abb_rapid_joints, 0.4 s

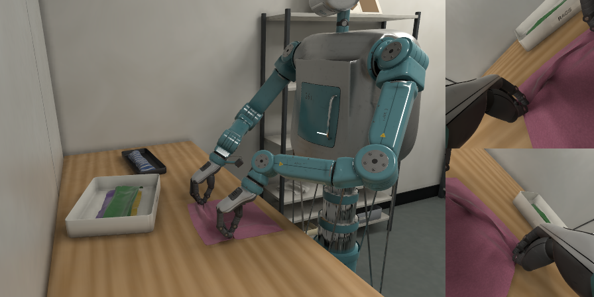R joints 35 25 -60 92 6 -68 62, 489 -122 21, 0 0 -100, 100 -2 0, 0, tips 16 45 122, 21 56 125, 4 52 123. L joints 35 24 -60 92 7 -67 59, 489 111 21, 0 0 -100, -100 2 0, 0, tips 17 -44 122, 25 -53 125, 4 -52 123. Torso joints 367. Base. Camera 832 919 532, -36 -89 -29, -93 38 -2
T_ROB_R: MoveAbsJ [35.1,25.2,-60.4,92.3,6.2,-67.9,61.9], vmax, fine, tool0;
T_ROB_R: g_MoveTo 0.0;
T_ROB_R: Set_thumb [15.6,45.3,121.8];
T_ROB_R: Set_index [20.9,56.0,124.9];
T_ROB_R: Set_middle [3.9,52.3,123.3];
T_ROB_L: MoveAbsJ [35.2,24.2,-60.5,91.9,6.7,-67.1,59.4], vmax, fine, tool0;
T_ROB_L: g_MoveTo 0.0;
T_ROB_L: Set_thumb [17.4,-44.0,122.4];
T_ROB_L: Set_index [25.4,-53.4,125.0];
T_ROB_L: Set_middle [4.1,-51.8,123.3];
Set_torso [367.2];
Set_base [0.0,0.0,0.0];

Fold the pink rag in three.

T_ROB_R: MoveAbsJ [35.4,25.7,-59.9,94.6,6.8,-70.1,61.6], vmax, fine, tool0;
T_ROB_R: Set_thumb [17.7,61.9,114.3];
T_ROB_R: Set_index [19.8,39.8,117.8];
T_ROB_R: Set_middle [4.8,48.3,121.2];
T_ROB_L: MoveAbsJ [36.4,24.9,-61.1,94.2,7.8,-69.2,60.0], vmax, fine, tool0;
T_ROB_L: Set_thumb [18.4,-63.1,113.3];
T_ROB_L: Set_index [20.2,-38.2,118.0];
T_ROB_L: Set_middle [4.1,-46.8,121.3];
Set_base [0.0,0.1,0.0];
